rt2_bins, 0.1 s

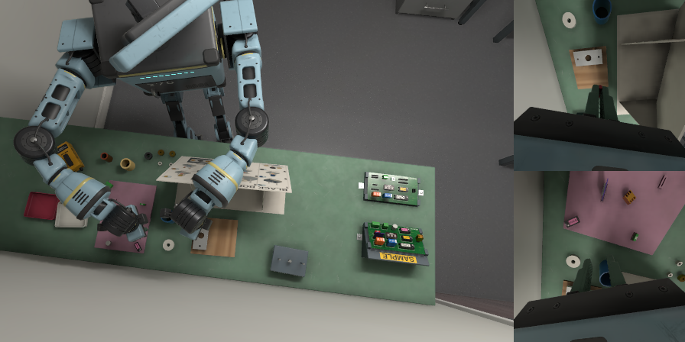R 578 -186 120, 0 -1 -100, -96 -27 0, 27. L 606 42 235, 0 -1 -100, -86 52 0, 5. Base. Camera 708 210 1302, -22 3 -97, 13 99 0

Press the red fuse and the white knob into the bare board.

0 129 126 128 128 128 128 191 128 128 128 128 128 128 254 128 128 128
